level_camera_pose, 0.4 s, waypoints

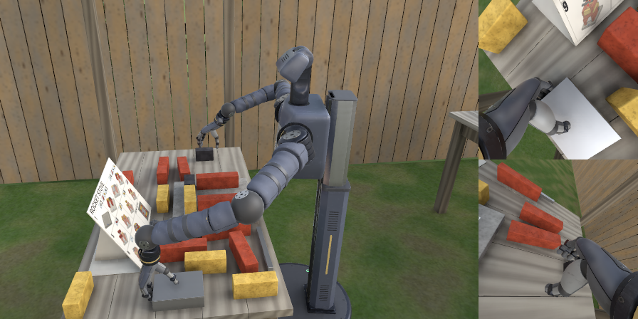R -158 800 1866, 1 100 0, -98 1 20, 72, tips 15 3 124, 20 90 125, 4 90 125, -13 91 122, -28 92 108. L -234 909 962, 60 80 7, 80 -60 -2, 60, tips 15 -10 125, 21 -84 125, 4 -85 125, -13 -85 121, -28 -87 109. Base. Camera 951, 0 43 90, 100 0 0
R460700717501600500402501520072t500500500i500500500m500500500r500500500l500500500 L441727491560580507580440498060t500500500i500500500m500500500r500500500l500500500 B500500500

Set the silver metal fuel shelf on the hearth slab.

R457702731500600500421500561072t500499500
